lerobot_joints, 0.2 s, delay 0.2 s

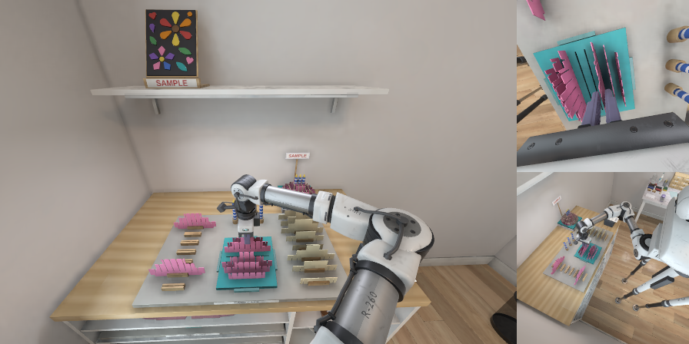R joints 55 101 -91 114 -80 85 -31, 689 20 102, 0 0 -100, 100 -1 0, 10. Torso joints 642. Base. Camera 261 -3 620, 87 -3 -49, -4 -100 0
{"j1.pos": 54.6, "j2.pos": 101.2, "j3.pos": -90.7, "j4.pos": 113.8, "j5.pos": -80.0, "j6.pos": 85.2, "j7.pos": -30.5, "grip.pos": 9, "t1.pos": 642.0, "forward.pos": 0.0, "left.pos": 0.0, "turn_left.pos": 0.0}

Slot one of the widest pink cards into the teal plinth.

{"j1.pos": 54.6, "j2.pos": 101.8, "j3.pos": -89.7, "j4.pos": 113.6, "j5.pos": -79.0, "j6.pos": 85.9, "j7.pos": -30.6, "grip.pos": 11, "t1.pos": 642.0, "forward.pos": 0.0, "left.pos": -0.1, "turn_left.pos": 0.0}
